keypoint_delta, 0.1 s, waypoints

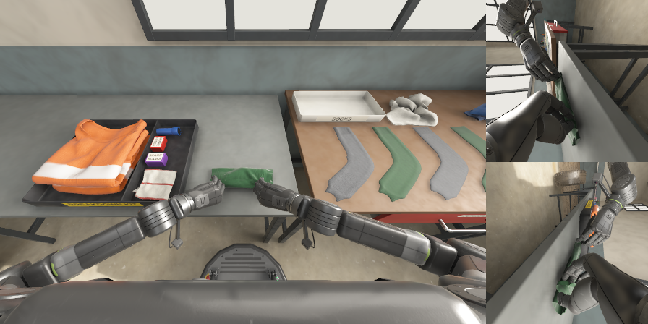R 89 535 258, 0 65 76, -100 0 0, 24, tips 15 27 125, 21 66 125, 4 67 125, -13 66 122, -27 69 109. L -105 535 264, 0 64 77, -100 6 -6, 0, tips 16 -45 122, 22 -58 126, 3 -51 123, -13 -49 122, -28 -51 109. Base. Head 0 52. Camera 562, 0 82 58, 100 0 0

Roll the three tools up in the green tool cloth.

R512489494495510492505510492t500499500i500501500m500501500r500500500l500500500 L500499500t505464476i496528486m502508496r500500500l500500500 B500500500 E499500
